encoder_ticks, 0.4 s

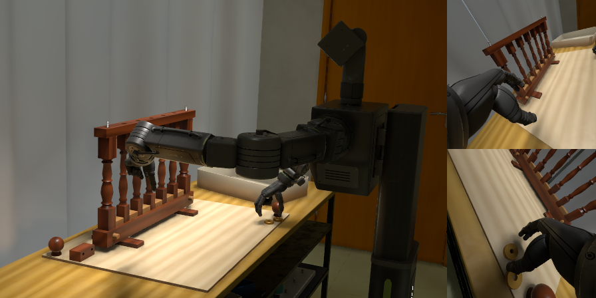R joints 84 82 -127 133 23 -32 54, 355 -249 47, -1 0 -100, 86 50 -1, 58, tips 13 4 105, 20 74 105, 5 74 105, -8 34 55, -18 33 50. L joints 99 84 -99 93 136 -56 -39, 492 361 273, -1 -39 -92, -77 59 -24, 58, tips 13 -4 105, 20 -74 106, 5 -74 105, -8 -34 56, -18 -33 50. Torso joints 745. Base. Camera -290 1684 658, 39 -90 -19, -91 -40 4
3000,2979,605,3561,2310,1678,2667,58,13,4,105,20,74,105,5,74,105,-8,34,55,-18,33,50,3176,2998,918,3102,3593,1410,1609,58,13,-4,105,20,-74,106,5,-74,105,-8,-34,56,-18,-33,50,745,0,0,2048

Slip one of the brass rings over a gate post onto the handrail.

3001,2976,606,3556,2314,1680,2665,58,13,4,105,20,74,105,5,74,105,-8,34,55,-18,33,50,3175,2998,918,3102,3593,1410,1609,58,13,-4,105,20,-74,106,5,-74,105,-8,-34,56,-18,-33,49,745,0,0,2048
